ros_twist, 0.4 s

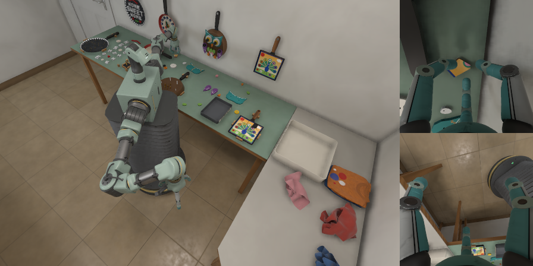R 311 -538 205, 0 0 -100, -31 95 0, 142, tips 0 -82 147, 71 41 147, -71 41 147. L 54 910 49, -1 28 -96, -3 96 28, 39, tips 0 28 147, 24 -14 146, -24 -13 146. Base. Camera 410 -873 1128, -2 60 -80, 99 9 5

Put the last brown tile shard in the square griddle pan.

right_twist: {linear: {x: 0.000, y: 0.000, z: 0.000}, angular: {x: 0.00, y: 0.00, z: 0.00}}
right_gripper: {position: 0.142}
right_thumb: {thumb_x: 0.000, thumb_y: 0.000, thumb_z: 0.000}
right_index: {index_x: 0.000, index_y: 0.000, index_z: 0.000}
right_middle: {middle_x: 0.000, middle_y: 0.000, middle_z: 0.000}
left_twist: {linear: {x: 0.004, y: -0.005, z: -0.049}, angular: {x: 0.00, y: 0.00, z: 0.00}}
left_gripper: {position: 0.035}
left_thumb: {thumb_x: 0.000, thumb_y: -0.009, thumb_z: 0.001}
left_index: {index_x: -0.009, index_y: 0.004, index_z: 0.000}
left_middle: {middle_x: 0.008, middle_y: 0.003, middle_z: 0.000}
cmd_vel: {linear: {x: 0.000, y: 0.000}, angular: {z: 0.000}}
